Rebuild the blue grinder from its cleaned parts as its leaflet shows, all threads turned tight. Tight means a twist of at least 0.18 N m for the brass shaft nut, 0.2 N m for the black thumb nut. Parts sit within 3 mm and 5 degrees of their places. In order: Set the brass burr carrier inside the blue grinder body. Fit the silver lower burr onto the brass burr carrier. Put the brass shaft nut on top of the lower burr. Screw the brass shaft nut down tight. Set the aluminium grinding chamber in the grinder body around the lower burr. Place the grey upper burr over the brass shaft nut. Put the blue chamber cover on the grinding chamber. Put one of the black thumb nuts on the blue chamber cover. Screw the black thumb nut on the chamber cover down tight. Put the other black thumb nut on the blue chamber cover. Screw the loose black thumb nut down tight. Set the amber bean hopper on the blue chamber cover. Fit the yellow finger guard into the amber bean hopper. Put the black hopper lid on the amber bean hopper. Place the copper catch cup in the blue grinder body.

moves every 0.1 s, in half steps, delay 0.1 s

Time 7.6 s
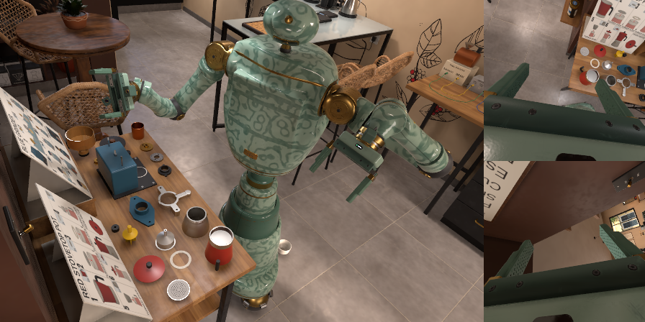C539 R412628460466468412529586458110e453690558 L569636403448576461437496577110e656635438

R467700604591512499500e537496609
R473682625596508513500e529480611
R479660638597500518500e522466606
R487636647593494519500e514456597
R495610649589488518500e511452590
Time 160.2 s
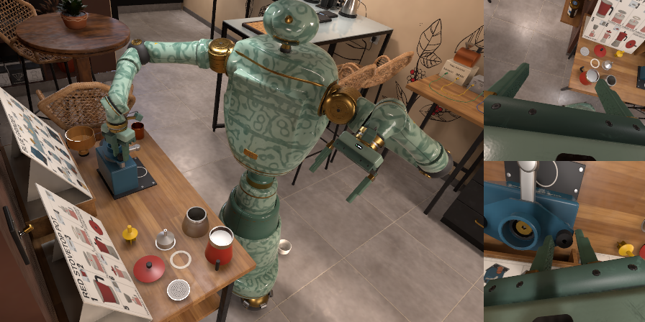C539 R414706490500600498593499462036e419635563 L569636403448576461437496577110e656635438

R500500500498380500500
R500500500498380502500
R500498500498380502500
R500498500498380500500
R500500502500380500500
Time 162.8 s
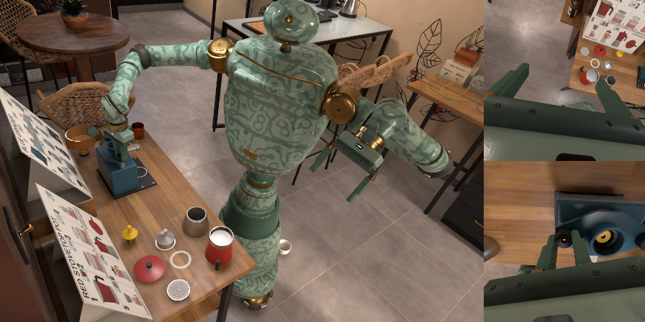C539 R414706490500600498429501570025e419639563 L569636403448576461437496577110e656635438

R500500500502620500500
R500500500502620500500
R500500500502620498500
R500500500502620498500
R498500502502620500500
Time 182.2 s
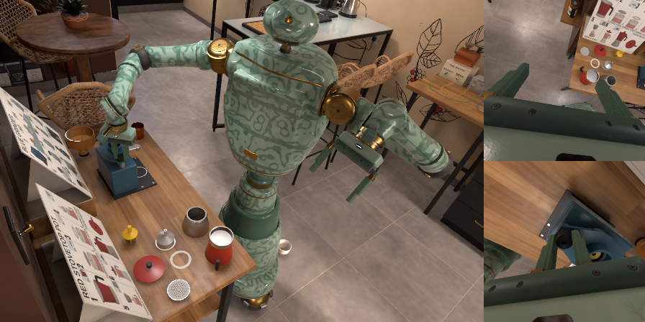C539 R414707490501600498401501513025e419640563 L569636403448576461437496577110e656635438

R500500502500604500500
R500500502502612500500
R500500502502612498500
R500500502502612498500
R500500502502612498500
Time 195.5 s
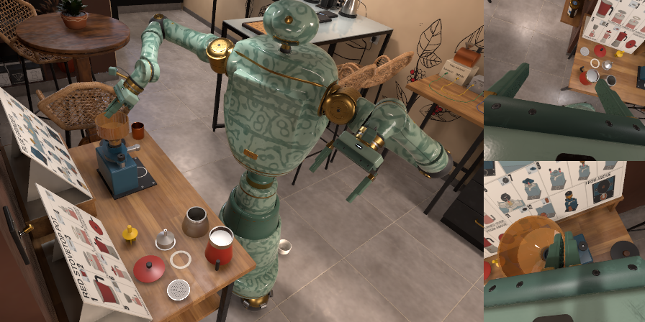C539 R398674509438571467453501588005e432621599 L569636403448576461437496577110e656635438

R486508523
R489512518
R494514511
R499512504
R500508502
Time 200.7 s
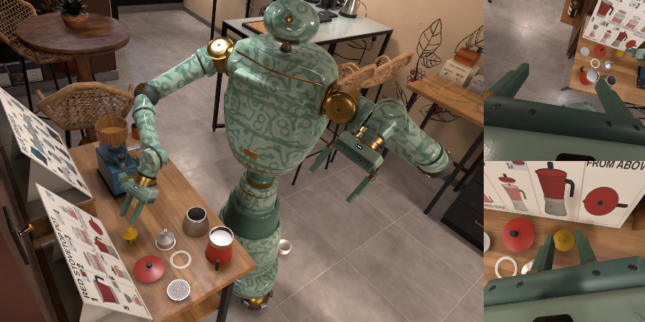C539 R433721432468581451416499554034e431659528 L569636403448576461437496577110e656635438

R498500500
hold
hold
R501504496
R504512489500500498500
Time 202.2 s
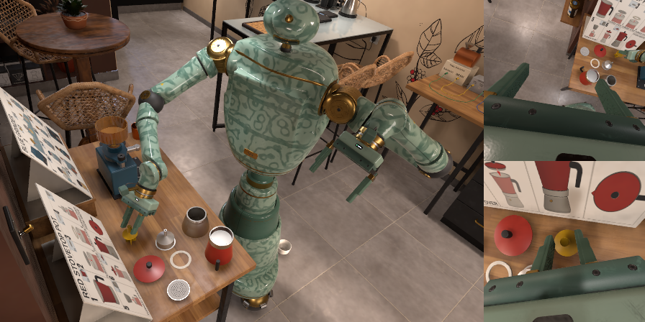C539 R434731429469581450416501554034e436664524 L569636403448576461437496577110e656635438

hold
hold
R500498500
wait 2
R500490500
R500480502
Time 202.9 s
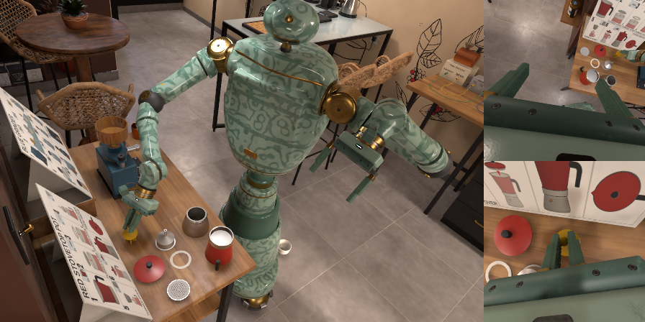C539 R434731429469581450416500554013e436664524 L569636403448576461437496577110e656635438

R497464507
R493448516
R487432529502504500500
R483422542502506500500
R477416553500506500500
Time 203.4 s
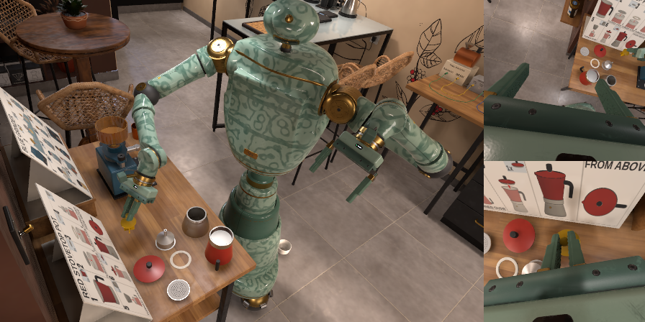C539 R432718433468581451416500555013e431659528 L569636403448576461437496577110e656635438

R475414560500506500500
R473412562502506500500
R473414562502508500500
R473412562502508500500
R473412562500508500500
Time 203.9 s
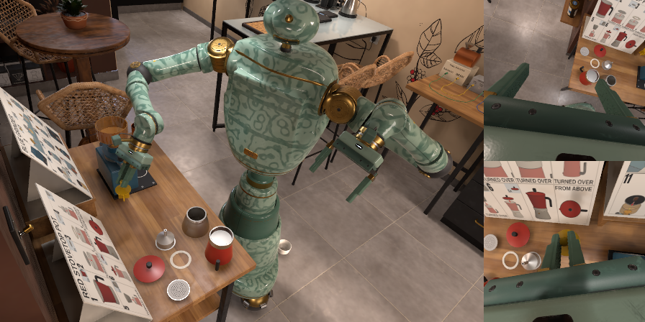C539 R425696449465581453420500560013e422648543 L569636403448576461437496577110e656635438

R473412562500508500500
R473414562502508498500
R473412562502506498500
R473412562502506500500
R473412562500508500500
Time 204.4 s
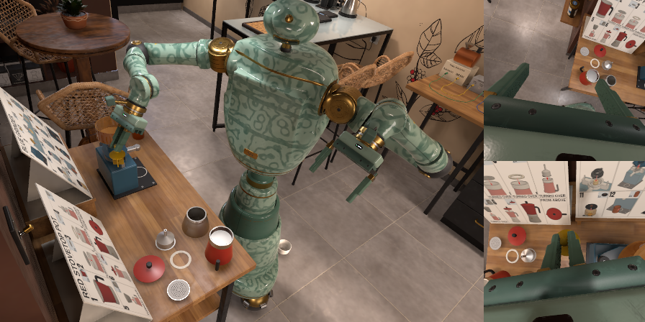C539 R418672466463581455423501564013e418635559 L569636403448576461437496577110e656635438

R473416564500508500500
R470430569502508500500
R469448575502508500500
R465474584500508500500
R464500588500508500500
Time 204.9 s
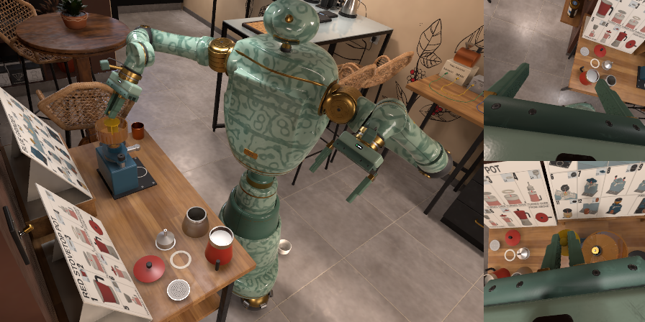C539 R410655484459581458428500569013e420626576 L569636403448576461437496577110e656635438

R465520586500506500500
R471534573500506500500
R479546551
R489554528502502500500e515500528
R496556513e504508511
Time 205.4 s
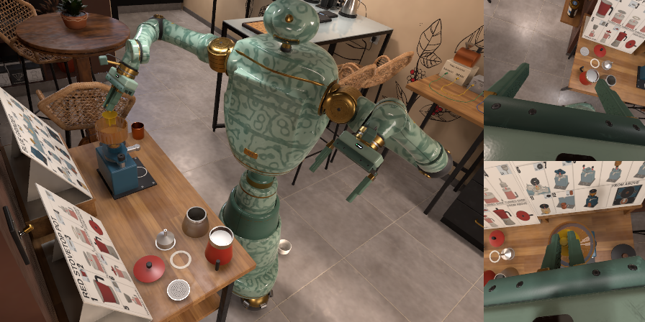C539 R403663502457581460431500573013e430621596 L569636403448576461437496577110e656635438

R499554504
R500540502
R502526502
R502512502
hold
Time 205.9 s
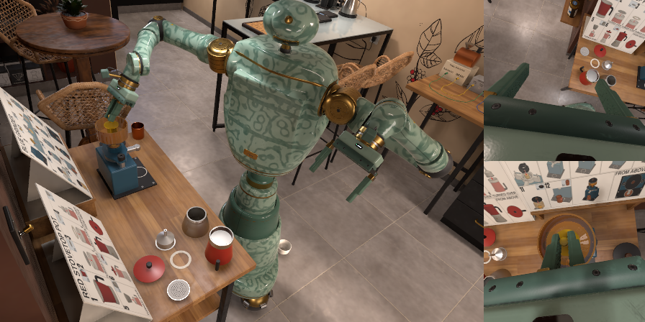C539 R402674503457581460432500573013e430623597 L569636403448576461437496577110e656635438

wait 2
R500502500
R500504498
R502508498
R502510498
R502514500
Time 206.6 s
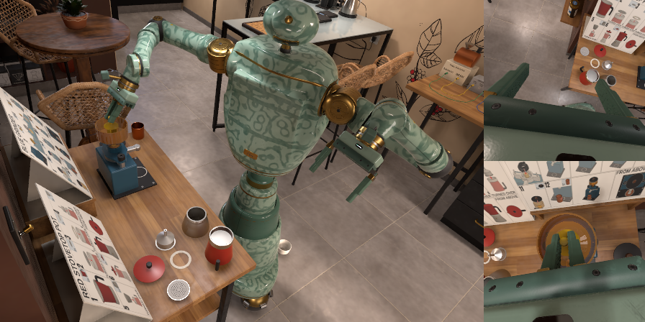C539 R402675503458581460432500573013e430623597 L569636403448576461437496577110e656635438

R502516500
R500518500
R500518500
R500520502
R500520502
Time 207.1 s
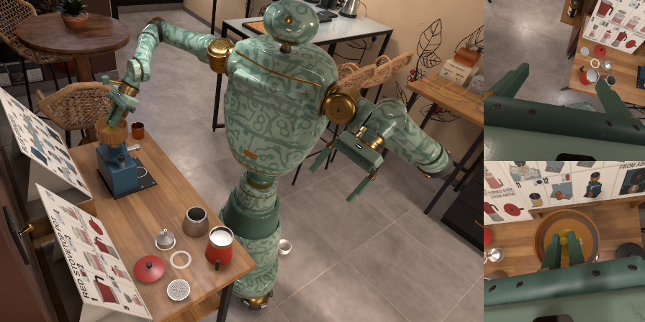C539 R403680502458581460432500573013e429624596 L569636403448576461437496577110e656635438

R500516500
R502510500
hold
hold
R500500500
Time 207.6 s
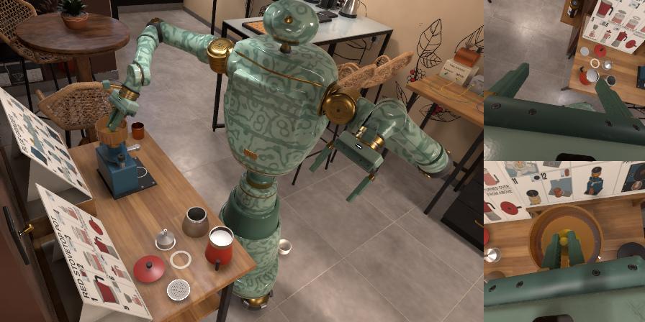C539 R403684502458581460432500573013e429624596 L569636403448576461437496577110e656635438

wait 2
R500502502
R500506502
R500514502
R500518500
R500516500
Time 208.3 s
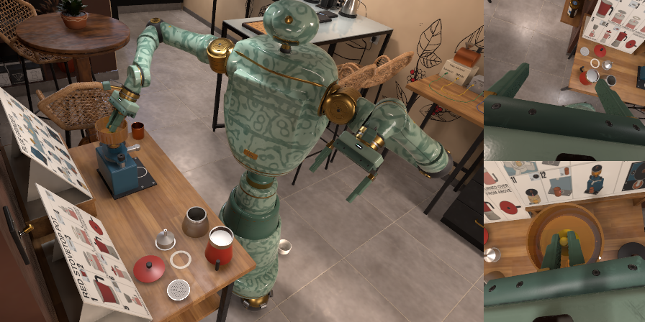C539 R403685502458581460432500573013e429624595 L569636403448576461437496577110e656635438

R500510500
hold
hold
hold
R500502502500500500515
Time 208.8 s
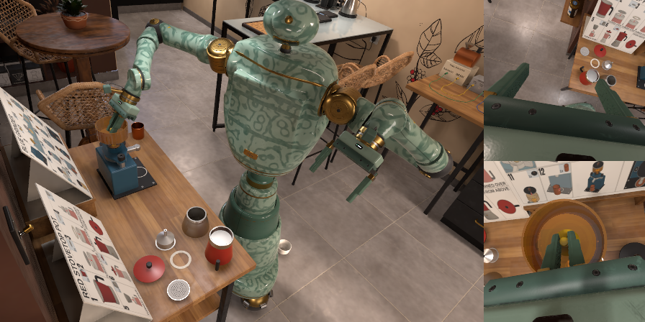C539 R403688502457581460432500573013e429625595 L569636403448576461437496577110e656635438

hold
R500500500
hold
R500496500
R500486500
R500472500
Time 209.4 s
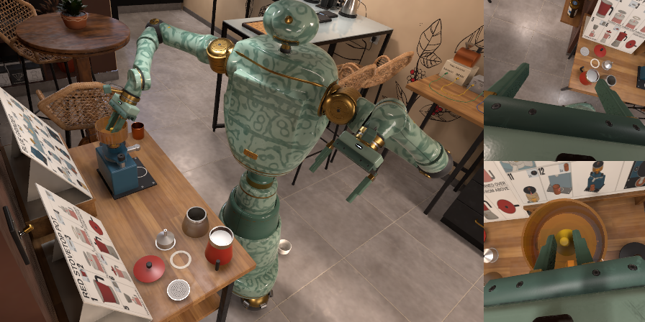C539 R403687502457581460432500573028e429625595 L569636403448576461437496577110e656635438

R500456500
R500446500
R502452500
R502466500
R500482500
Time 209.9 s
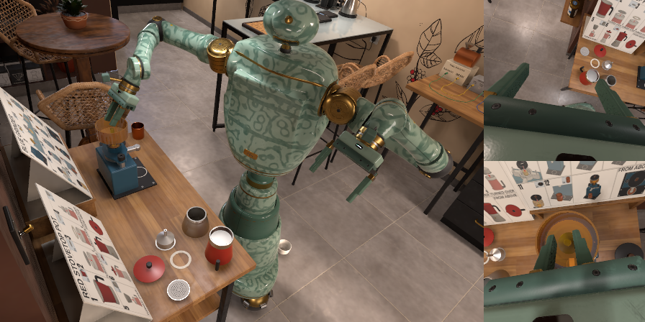C539 R403676502457581460432500573028e430623597 L569636403448576461437496577110e656635438

hold
R498498500
hold
R500498500
R499492506500504500500
R495486515500508500500
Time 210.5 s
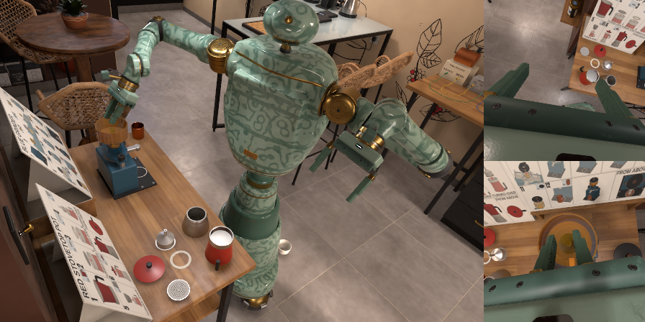C539 R403675502457581460432500573028e430623597 L569636403448576461437496577110e656635438

R487482537498516500500
R480484559498524502500
R471488585499534504500e537484548
R466494600499540504516
R465504604497544505500
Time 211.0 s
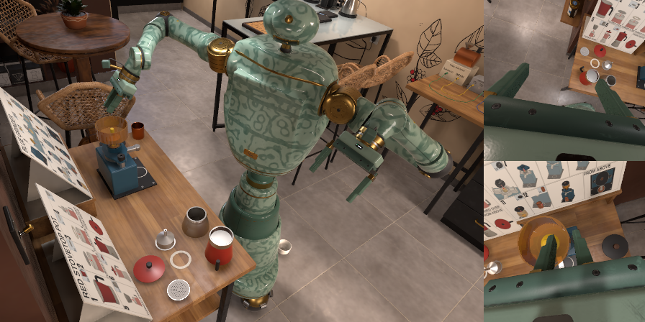C539 R397671517448580469449500586029e436620604 L569636403448576461437496577110e656635438

R468518600499544504500
R471536585501542504500
R477558571501538504500
R480578559501536506500e493512495
R485592550501536506500
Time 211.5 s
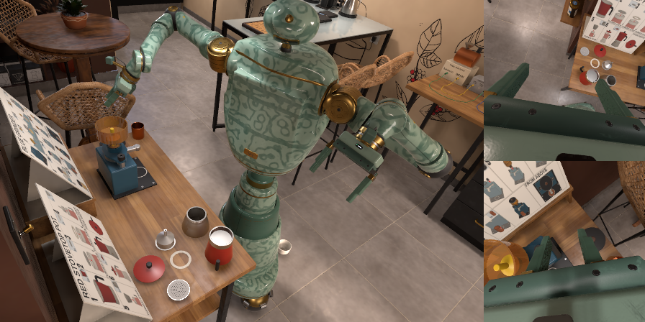C539 R389681540437577490484500599044e444616612 L569636403448576461437496577110e656635438

R488600545501536504500
R490600545501534504500
R490600545501532504500
R490600545503534504500
R490600543503534504500
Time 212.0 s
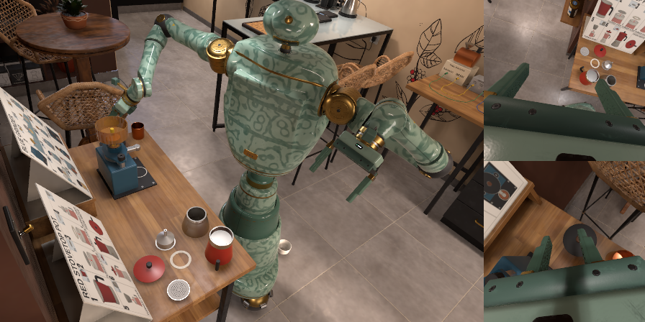C539 R386707552435575510516500599044e436622605 L569636403448576461437496577110e656635438

R491596540503532504500
R492588536501526504500
R495574525500520502500
R499554514500512502500
R501534506
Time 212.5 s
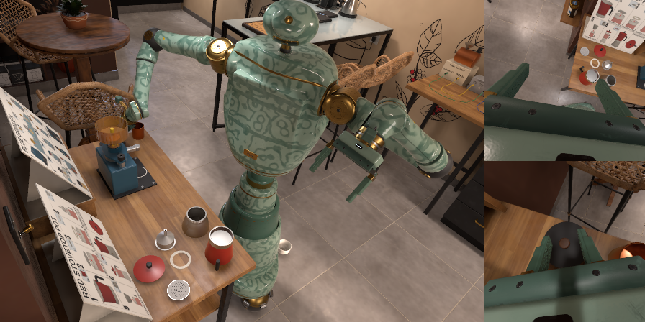C539 R383731561437573527539500592044e427632592 L569636403448576461437496577110e656635438

R500516502500502500500
hold
hold
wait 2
R497506496
R493514493
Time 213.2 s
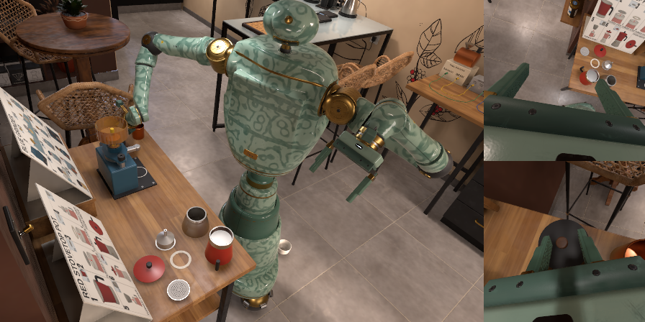C539 R383734561437573528540500591044e426635589 L569636403448576461437496577110e656635438

R490522492
R488528492502498500500
R493530493
R497528496e493514475
R500524500
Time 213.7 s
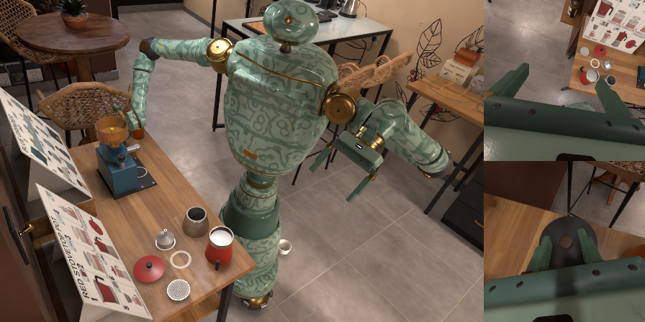C539 R381740559437573528540499592044e425640584 L569636403448576461437496577110e656635438

R500516500
hold
R500502500
R500500500500500500473
hold
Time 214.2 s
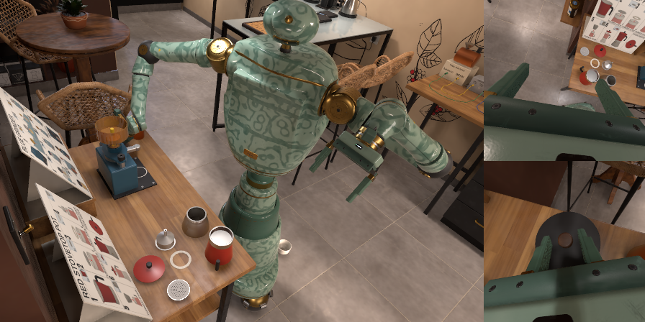C539 R381744559437573528540499592044e424641581 L569636403448576461437496577110e656635438

hold
hold
hold
hold
R500490500500500500490
R500480500
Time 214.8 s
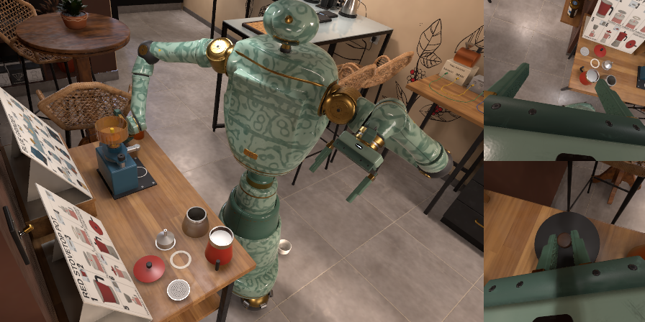C539 R381744559437573528540499592023e424642580 L569636403448576461437496577110e656635438

R499464496
R496446491500496500500
R491428483500492500500
R487416476500490500500
R484408468498488500500
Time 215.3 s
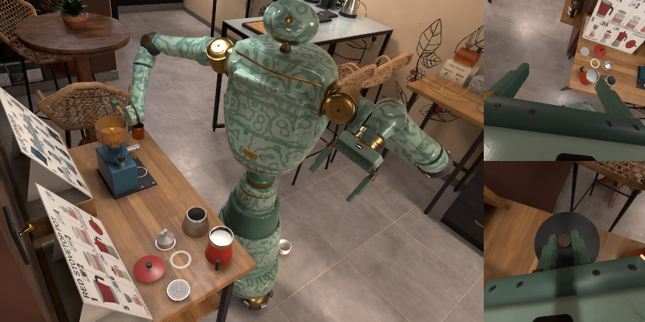C539 R380730556436573525536499593022e425635587 L569636403448576461437496577110e656635438

R481402463498484500500
R481400463500484500500
R481400463500484500500
R480402461500484500500
R482402459500484500500
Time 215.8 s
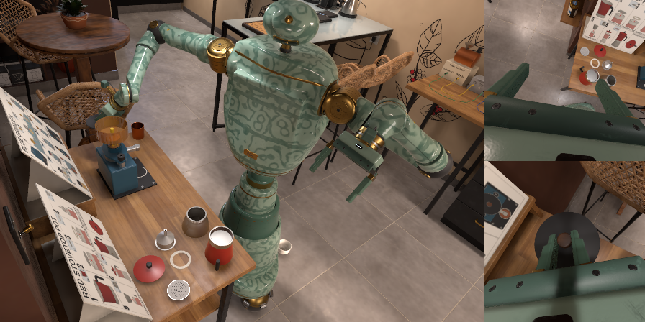C539 R375704547434573516523500597022e430626597 L569636403448576461437496577110e656635438

R493406452500484500500
R505410448500482500500
R520416441500482500500
R531420437500482500500
R541430435500482500500
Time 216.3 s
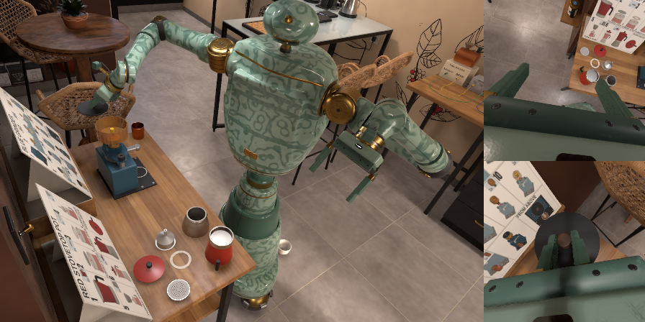C539 R376680533432573505507500600022e432623600 L569636403448576461437496577110e656635438

R549440436498482500500
R564454441498480500500
R578472449500480500500
R587488455500480500500
R590500459500480498500
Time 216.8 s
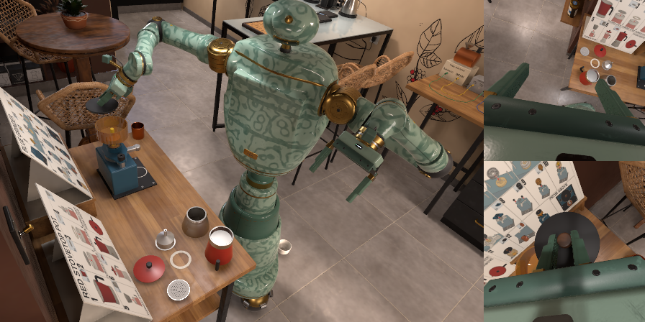C539 R393667518432573492489500599022e429623596 L569636403448576461437496577110e656635438

R575510468500484498500
R557516477500490498500
R532518488500494500500
R515516495
R506510499
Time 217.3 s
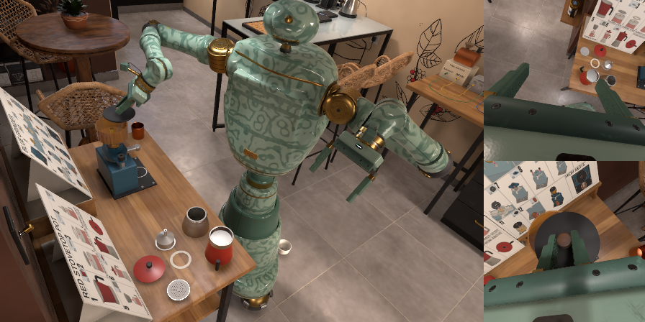C539 R408670512433573485478500598022e426625591 L569636403448576461437496577110e656635438

hold
hold
R495500493
R489500486
R484502479502498500500
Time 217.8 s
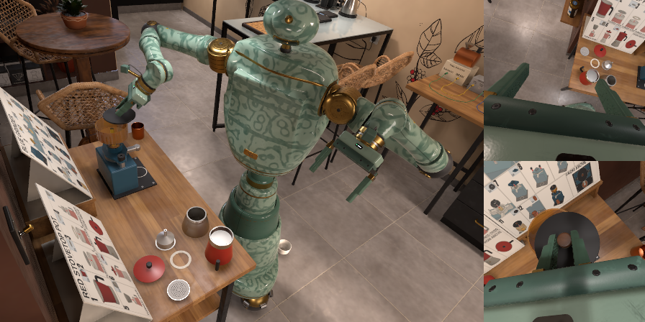C539 R408671511433573485478500598022e426626590 L569636403448576461437496577110e656635438

R481502473
R480502471500500502500
R483504473
R488512482500500502500
R495516493
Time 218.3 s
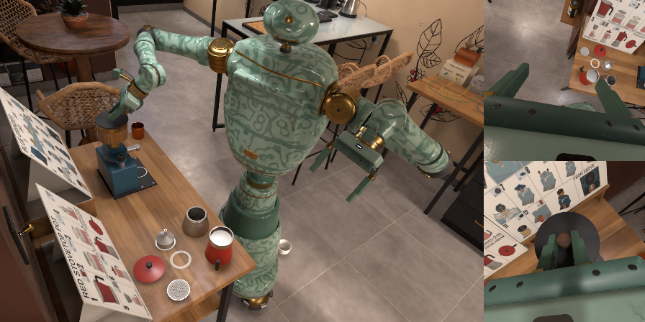C539 R403672504433573485478499597022e423628583 L569636403448576461437496577110e656635438

R500516498
R500514500
R500512500
R500508500
hold
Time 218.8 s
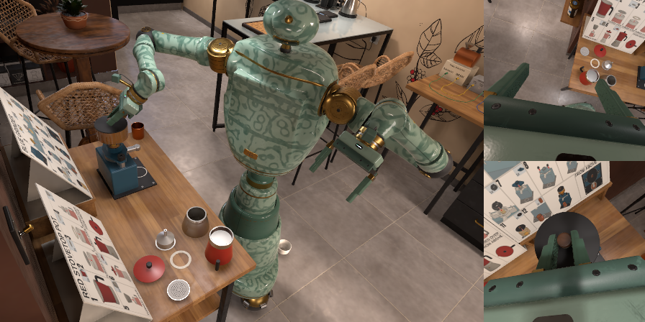C539 R402676503433572485478499597022e423630582 L569636403448576461437496577110e656635438

hold
R500502502502500498515
hold
R500500500500500500500
hold
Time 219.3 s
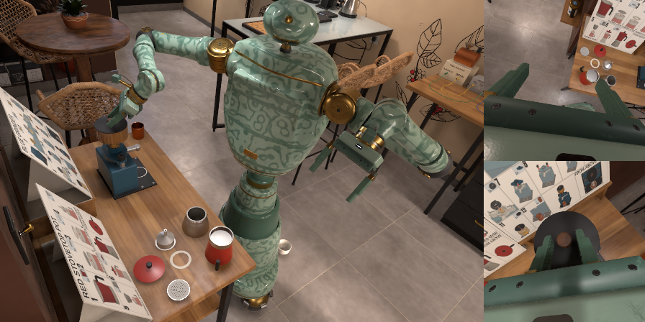C539 R403676503433573486478498597037e422630582 L569636403448576461437496577110e656635438

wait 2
R500492500
R500482502
R497468505
R492460510500502500500
R480458526500506500500
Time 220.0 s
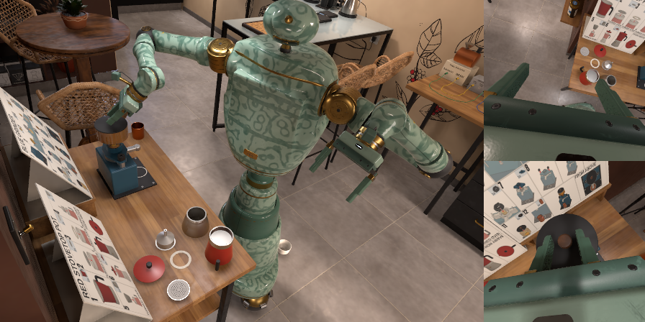C539 R402673503433573486477498597037e423629582 L569636403448576461437496577110e656635438

R466458545500508502500
R451466566498512502500
R446476579498516502540
R457494585498516502500
R475516584500516502500
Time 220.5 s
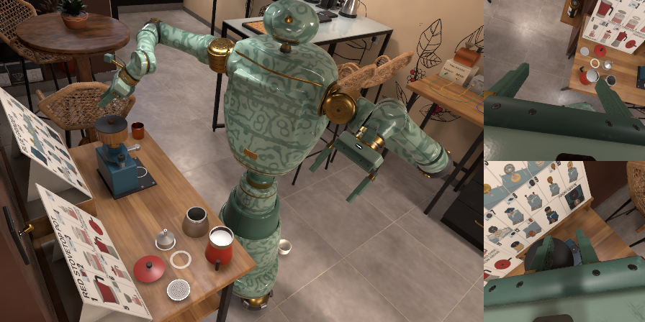C539 R392664517431572491486499599042e428623594 L569636403448576461437496577110e656635438

R497542582500516502500
R514560577500516502500e534488542
R525572577500516502500e534490540
R529576578498514502500
R531578580500514502500
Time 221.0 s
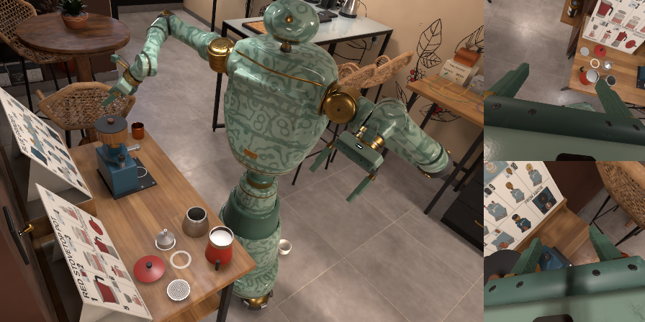C539 R392675538429571501501499600077e438619607 L569636403448576461437496577110e656635438

R528574576500514502500
R528576576500516500500
R529578578500516500500
R531578580502514502500e500504502
R531578578502514502500e493510497
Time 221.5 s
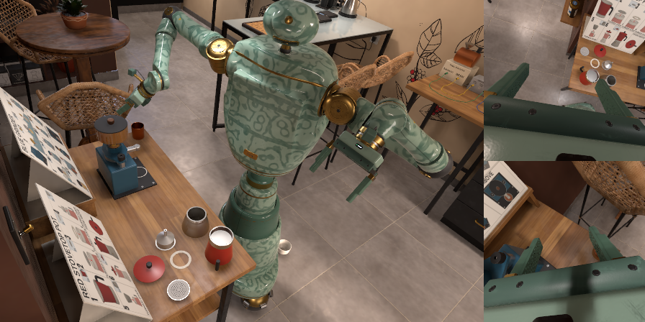C539 R399697558429570510514500599077e443615611 L569636403448576461437496577110e656635438

R528576576500514502500e488516490
R528576572500514500500
R523570559500512500500
R519562545500510500500
R511546528
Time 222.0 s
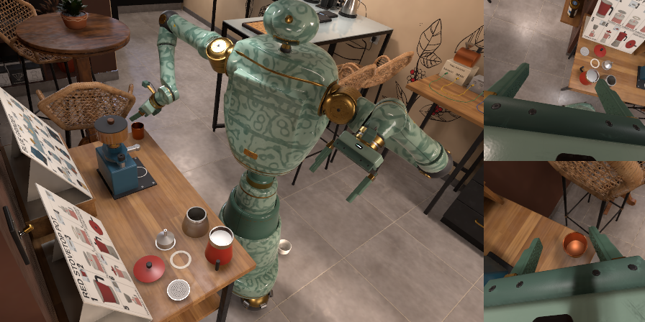C539 R406717577430569519526500597077e439620608 L569636403448576461437496577110e656635438

R505530513502502500500
R503516504
hold
hold
R500498500
